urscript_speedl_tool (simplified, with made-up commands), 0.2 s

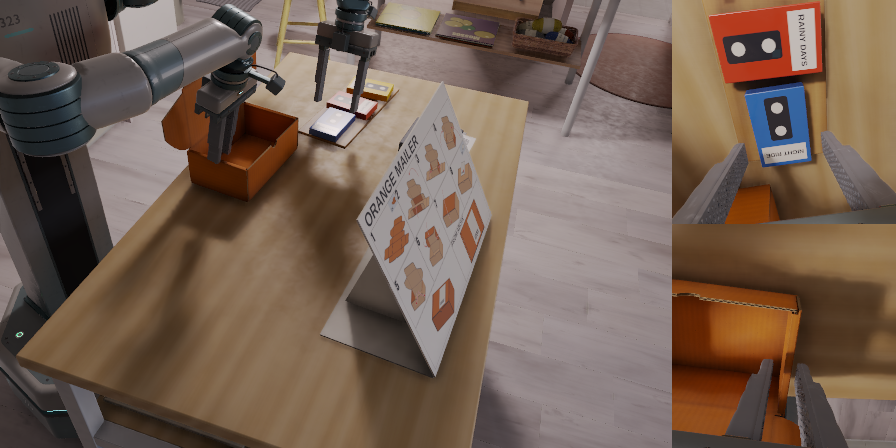R -187 669 945, -19 98 9, -43 0 -90, 24. L 41 693 1197, -11 97 -22, 90 0 -44, 80. Base. Camera 768, 4 67 74, 100 -6 0

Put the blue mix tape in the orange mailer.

right: speedl(in_tool([-0.009, 0.024, -0.065, 0.19, -0.08, 0.62]), a=5)
right: rq_move(206)
left: speedl(in_tool([0.001, 0.001, 0.000, 0.00, 0.00, 0.00]), a=5)
left: rq_move(96)
set_base([0.000, 0.000, 0.00])
